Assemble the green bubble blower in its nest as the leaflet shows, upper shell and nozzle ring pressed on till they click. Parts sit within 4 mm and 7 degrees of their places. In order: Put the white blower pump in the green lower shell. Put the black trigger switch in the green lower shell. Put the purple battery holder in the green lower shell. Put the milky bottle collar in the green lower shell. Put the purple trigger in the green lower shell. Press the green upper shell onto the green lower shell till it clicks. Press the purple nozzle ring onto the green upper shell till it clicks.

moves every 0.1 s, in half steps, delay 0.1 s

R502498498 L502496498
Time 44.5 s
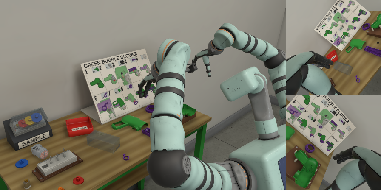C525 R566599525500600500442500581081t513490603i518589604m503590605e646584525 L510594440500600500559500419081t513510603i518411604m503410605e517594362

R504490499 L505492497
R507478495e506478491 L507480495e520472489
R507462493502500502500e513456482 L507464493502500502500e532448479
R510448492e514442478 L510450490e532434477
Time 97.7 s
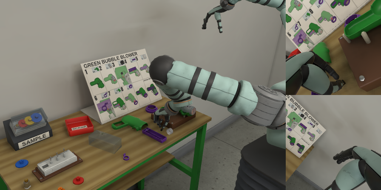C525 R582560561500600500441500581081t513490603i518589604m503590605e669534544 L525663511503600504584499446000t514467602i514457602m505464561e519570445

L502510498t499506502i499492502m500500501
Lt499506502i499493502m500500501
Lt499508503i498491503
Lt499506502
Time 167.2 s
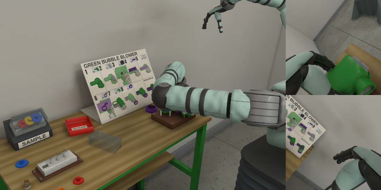C525 R582560560500600500441500581081t513490603i518589604m503590605e669534544 L555647540493600497425493435055t513496605i518430605m504426605e522598458

hold
Lt501477498
L502502498
L502506498
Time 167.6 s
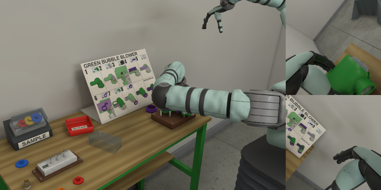C525 R582560561500600500441500581081t513490603i518589604m503590605e669534544 L555647541493600497425493435055t512496605i518430605m504426605e522598458

L502506498
L502506498
L502508498
L502508498
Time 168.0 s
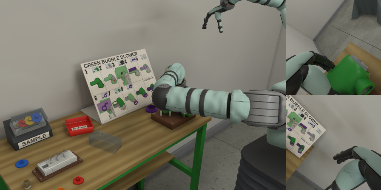C525 R582560561500600500441500581081t513490603i518589604m503590605e669534544 L555649540493600497425493435055t513496605i518430605m504426605e522599458

hold
hold
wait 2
L500508498t503473497i499515498m500509499
L500510498t504465493i499520496m500512498
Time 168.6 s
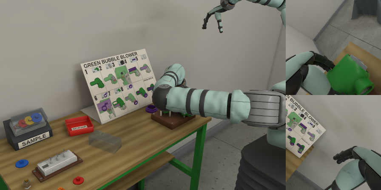C525 R582560560500600500441500581081t513490603i518589604m503590605e669534544 L555649541493600498425493435055t512496604i518430605m504426605e522599458

L500514498t504463493i499521496
L500518498m500513498
L500520498m500512499
L500522498t503463493
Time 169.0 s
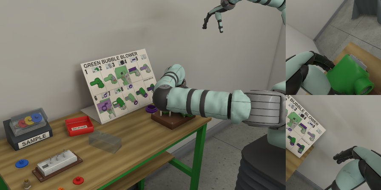C525 R583560560500600500441500581081t513490603i518589604m503590605e669534544 L555650541493600498425493435055t513496605i518431605m503427604e523600458

hold
hold
L500524498
L500526498
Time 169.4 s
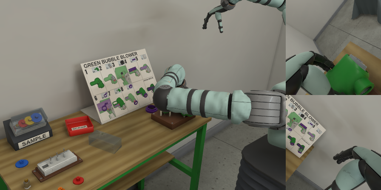C525 R583560560500600500441500581081t513490603i518589604m503590605e669535544 L555650541493600498425493434055t512497604i518432605m503427605e523600458

hold
hold
L498520498t503464493i499518497
L498514498t503467495i499516498m501509499
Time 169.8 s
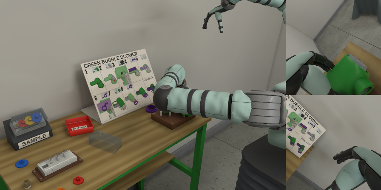C525 R583560560500600500441500581081t513490603i518589604m503590605e669535544 L556650541493600498425493434055t512497604i518432605m503427605e523600458

L500508498t502470496i499515498
L500502498t502471497i499514499m500508500
L500496498t502473497i500513499
L500492498t502474497
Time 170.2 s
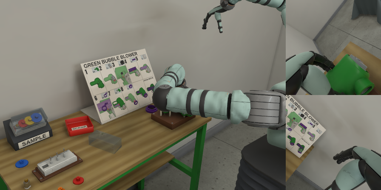C525 R582560561500600500441500581081t513490603i518589604m503590605e669535544 L555649541493600497425493435055t512496604i518431605m503426605e523600458

L502488498t501476498
L502482498
L503486496
Lt501477498
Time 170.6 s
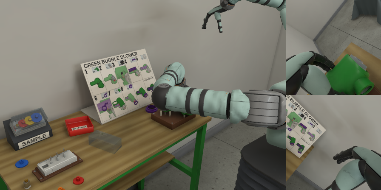C525 R582560561500600500441500581081t513490603i518589604m503590605e669534544 L555647541493600497425493435055t512496605i518430605m503426605e522599458

Lm501509499
Li499513499
hold
L502502498
L502506498
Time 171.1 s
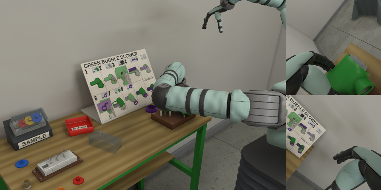C525 R582560561500600500441500581081t513490603i518589604m503590605e669534544 L555647541493600497425493435055t512496605i518430606m503426605e522599458

L502508498
L502506498
hold
hold
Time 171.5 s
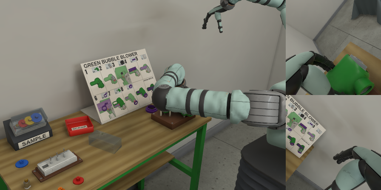C525 R582560561500600500441500581081t513490603i518589604m503590605e669534544 L555649540493600497425493435055t512496605i518430606m503426605e522600458

L502500498t500489500i500507500m500504500
Lt501500500i501500500m500501500
Lt500501500i500499500m500499500
L500500498t500501500i500498500m500498500
Lt500501500i500498500m500497500
Lt500502500i500497500m500497500
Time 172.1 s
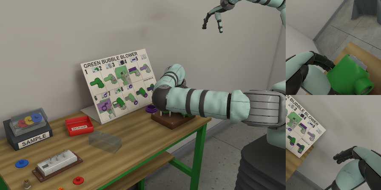C525 R582560561500600500441500581081t513490603i518589604m503590605e669534544 L555649540493600497425493435061t512499604i518428606m503424606e522600458

Lt500506500i500490500m500494500
Lt500504500i499491500m500496500
hold
hold
hold
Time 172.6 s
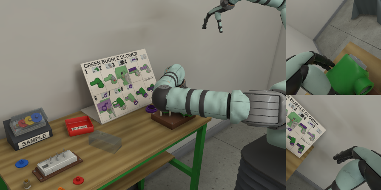C525 R582560561500600500441500581081t513490603i518589604m503590605e669534544 L555650540493600497425493435072t512503604i518418606m503419606e522600458

hold
L502486498
L502472498
L502456498e499472504
L502444498
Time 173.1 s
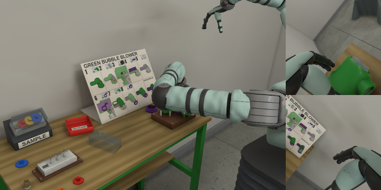C525 R582560561500600500441500581081t513490603i518589604m503590605e669534544 L555646540493600497425493435072t512503604i518418606m503419606e522598458

L502446498
L502458498
L500476498
hold
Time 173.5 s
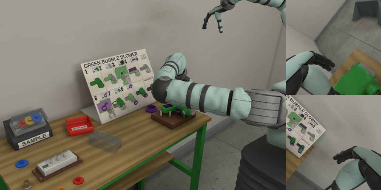C525 R582560561500600500441500581081t513490603i518589604m503590605e669534544 L555636540493600497425493435072t512503604i518418606m503419606e522592458

hold
hold
L480498509502484500500t500503500i500497500m500497500
L456500521502466498500
L436502527502452498500
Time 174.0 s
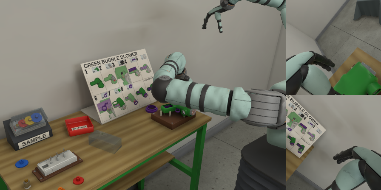C525 R582560561500600500441500581081t513490603i518589604m503590605e669534544 L553636541493600497428493431074t512504604i518417606m503418606e522591457

L423502531504444499500
L419502535505440497500
L419502535505438497500
L419502535504438499500
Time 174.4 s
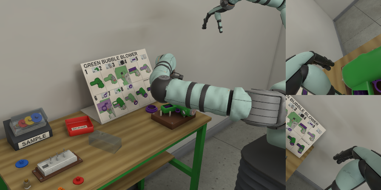C525 R582560561500600500441500581081t513490603i518589604m503590605e669534544 L538637548497600497460496408078t512506604i518415606m503416606e521591456

L421502535504438499500
L421508535504440501500
L427520532504444501500
L454544518504464501500e516518525
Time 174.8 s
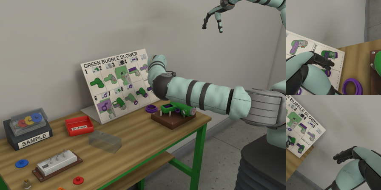C525 R582560561500600500441500581081t513490603i518589604m503590605e669534544 L520639556500600498506498400078t512506604i518415606m503416606e523590460

L483564507504484503500e511530516
L496560501e510532512
L500542498
L503520496
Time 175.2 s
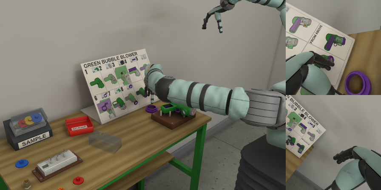C525 R582560561500600500441500581081t513490603i518589604m503590605e669534544 L513651559500600500523500403078t512506604i518415606m503416606e526595464

L505506497500500500500
L504498499
hold
L504498499
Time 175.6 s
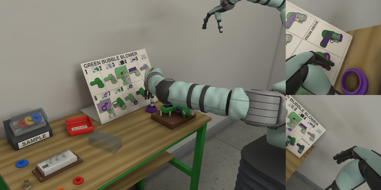C525 R582560561500600500441500581081t513490603i518589604m503590605e669534544 L513654559500600500523500403078t512506604i518415606m503416606e526596464

L514512498
L522528500
L518534499
L509532497
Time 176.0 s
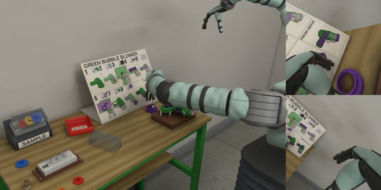C525 R582560561500600500441500581081t513490603i518589604m503590605e669534544 L515657560500600500523500403078t512506604i518415606m503416606e526598465

L504524499
L502516498
L503508496
hold
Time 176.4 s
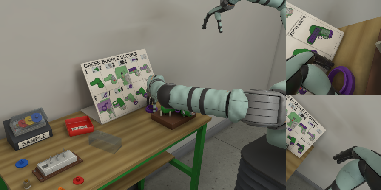C525 R582560561500600500441500581081t513490603i518589604m503590605e669534544 L516664560500600500523500403078t512506604i518415606m503416606e528601466

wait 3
Lt500497500m500502500
Lt500495500i500502500m500504500
Lt500495500m500504500
Lt500496500i500502500m500504500
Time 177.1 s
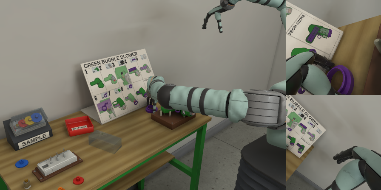C525 R582560561500600500441500581081t513490603i518589604m503590605e669534544 L516664560500600500523500403072t513503605i517417606m503419606e528602465

Lt500495500i500503500m500504500
Lm500504500
Lt500496500m500505500
L502496498t500495500i500502499m500505500
Lt500501500m500500499
Lt500501500i500503500m500499500
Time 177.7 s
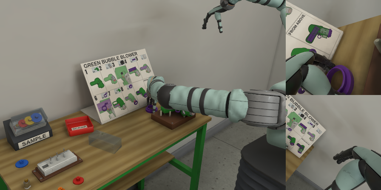C525 R582560561500600500441500581081t513490603i518589604m503590605e669534544 L516664560500600500523500403062t513497605i517421606m503424606e528602465

Li500505500
hold
Li500504500
Lt500492500m500502499
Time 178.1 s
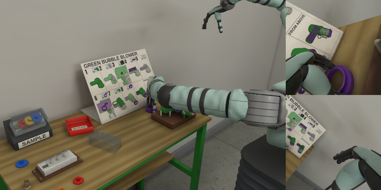C525 R582560561500600500441500581081t513490603i518589604m503590605e669534544 L516664560500600500523500403061t513498604i517426605m503423606e528602466

Lt501478499i500510500m500507499
Lt502466495i500519498m500511498
Lt502465494i500522498m500511499
Lt503465493i499525497m501513499
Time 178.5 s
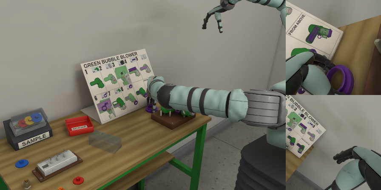C525 R582560561500600500441500581081t513490603i518589604m503590605e669534544 L516664560500600500523500403057t513495605i518426605m503425605e528602466

hold
Lm501513498
Lt503465492
hold
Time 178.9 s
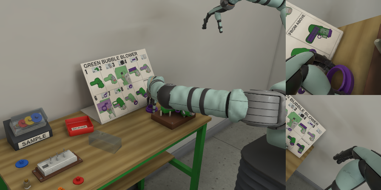C525 R582560561500600500441500581081t513490603i518589604m503590605e669534544 L516664560500600500523500403056t513494605i518426605m503426605e528602466

hold
hold
L503494496
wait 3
L502488498
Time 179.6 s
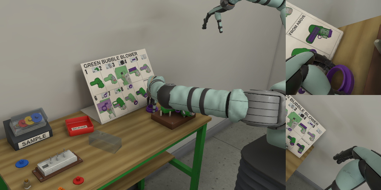C525 R582560561500600500441500581081t513490603i518589604m503590605e669534544 L516664560500600500523500403056t513494605i518426605m503426605e528601465

L502476498
L503460496
L503446496
L504422499
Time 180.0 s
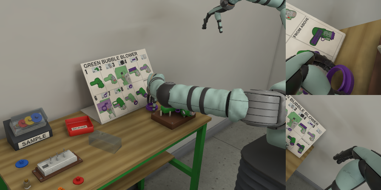C525 R582560561500600500441500581081t513490603i518589604m503590605e669534544 L516660559500600500523500403056t513494605i518426605m503426605e527599465

L502402498
L502394498e498446500
L505394497500502502500
L514404490494510511500
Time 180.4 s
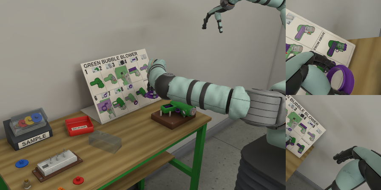C525 R582560561500600500441500581081t513490603i518589604m503590605e669534544 L516641560500600500523500403056t513494605i518426605m503426605e525589463

L527424484486522520500
L538456478479534529500
L545488475474542534500
L550502472473546538500
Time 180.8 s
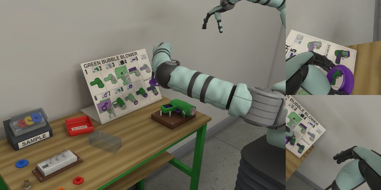C525 R582560561500600500441500581081t513490603i518589604m503590605e669534544 L521625556485599492508494400056t513494605i518426605m503426605e525579463

L550504470473546540500
L548506470473546538500
L548506470471546538500
L550506470471546540500e519482520
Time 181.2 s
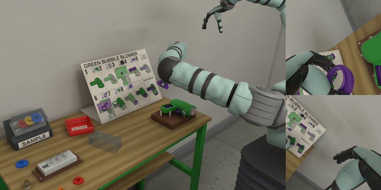C525 R582560561500600500441500581081t513490603i518589604m503590605e669534544 L530626550453587485478472407056t513494605i518426605m503426605e527576464

L550506468473546540500e519480520
L548506468473546538500
L546508467471546538500
L546508467471546538500
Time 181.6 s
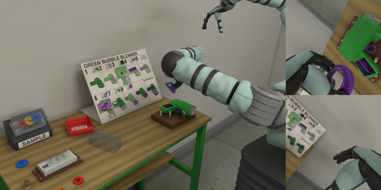C525 R582560561500600500441500581081t513490603i518589604m503590605e669534544 L539627544425566490461445426056t513494605i518426605m503426605e530572468

L547508466473544538500
L547506466473544540500
L545506465473546540500
L545506465473546538500
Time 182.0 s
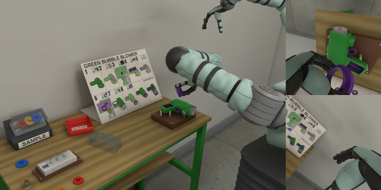C525 R582560561500600500441500581081t513490603i518589604m503590605e669534544 L548628537409541509460420455056t513494605i518426605m503426605e535569472

L543508465473544538500
L541508464473544538500
L541506464473544538500
L541506463473544538500t504465492i499525496
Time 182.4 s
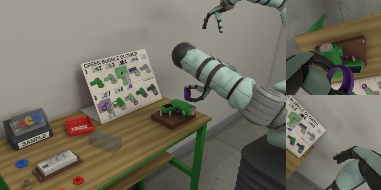C525 R582560561500600500441500581081t513490603i518589604m503590605e669534544 L557629531408518536475404484056t513494605i518426605m503426605e540566476

L541504464473544538500
L538504466475542536500
L534502469478538535500
L525502476481530527500
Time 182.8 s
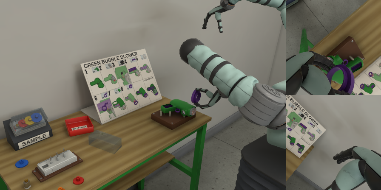C525 R582560561500600500441500581081t513490603i518589604m503590605e669534544 L567631524423503563503400508056t514495604i518426605m503426605e548564482

L517500483487522518500
L510500490492512509500
hold
hold
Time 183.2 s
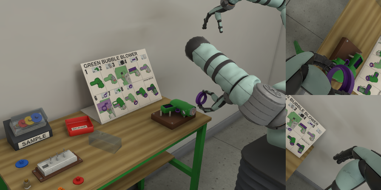C525 R582560561500600500441500581081t513490603i518589604m503590605e669534544 L571631521435499576520403516056t514495604i518427605m503426605e552563484

hold
hold
Lt501465492
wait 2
L498524498
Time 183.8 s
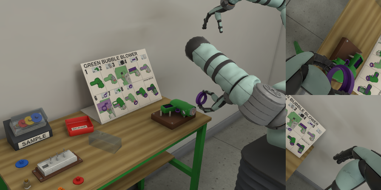C525 R582560561500600500441500581081t513490603i518589604m503590605e669534544 L571631521435500576520403517056t514495604i518427605m503426605e552563484

L498554498502498500500
L498570498e502568521
L500574498e499574516
L500564498
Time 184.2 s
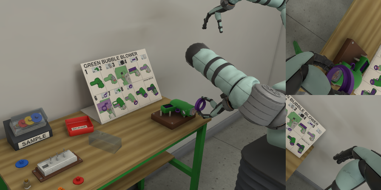C525 R582560561500600500441500581081t513490603i518589604m503590605e669534544 L571641521434499575520403516056t513495604i518427605m503426605e553572487

L500544498498500500500
L501524496
hold
hold
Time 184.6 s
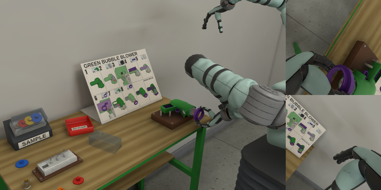C525 R582560561500600500441500581081t513490603i518589604m503590605e669534544 L570652521434499575520404517056t513495604i518427605m503426605e554581489

hold
L493498507
L487498518502502498500
L485498518
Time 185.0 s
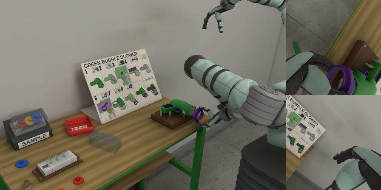C525 R582560561500600500441500581081t513490603i518589604m503590605e669534544 L569653523434499575520403517056t513495604i518427605m503426605e553582489

L487498514
L490496510
L492496509
L492498509
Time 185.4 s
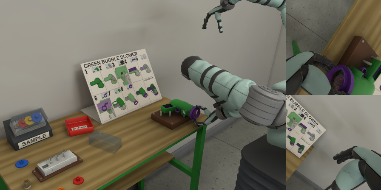C525 R582560561500600500441500581081t513490603i518589604m503590605e669534544 L567653526435499576519403516056t513495604i518427605m503426605e550582487

L493498507
L493496505
L495496505
L495496505
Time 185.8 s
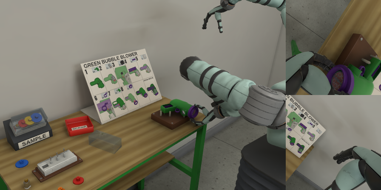C525 R582560561500600500441500581081t513490603i518589604m503590605e669534544 L565653528435499576520403516056t513495604i518427605m503426605e549582487

L495496505
L493496505
L491496507
L488496508
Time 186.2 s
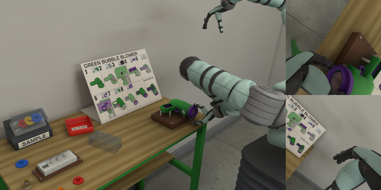C525 R583560561500600500441500581081t513490603i518589604m503590605e669534544 L564653529435500576519403516056t512495604i518427605m503426605e548582486

L488496508
L488498508
L488498508t505463493i499523497
hold
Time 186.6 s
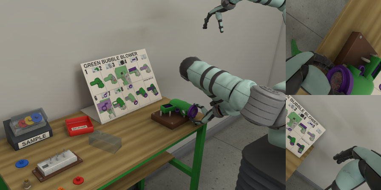C525 R583560560500600500441500581081t513490603i518589604m503590605e669534544 L564653530435500576519403516056t511495604i518427605m503427605e548583486

Lt504463493
hold
L486496510
L486496512
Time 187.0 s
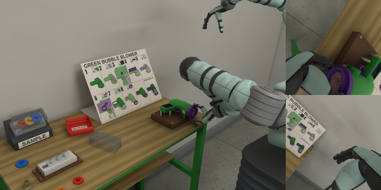C525 R583560561500600500441500581081t513490603i518589604m503590605e669534544 L564653530435500576519403516056t511496604i517428605m503427605e548583486

L483496513
L481496515
hold
hold
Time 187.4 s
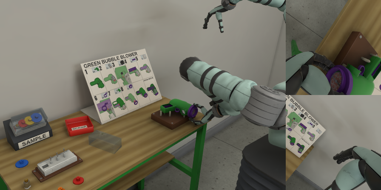C525 R583560560500600500441500581081t513490603i518589604m503590605e669534544 L564653530435500576519403516056t511496604i517427605m503427605e548583486

L481496515
L481496517
hold
hold
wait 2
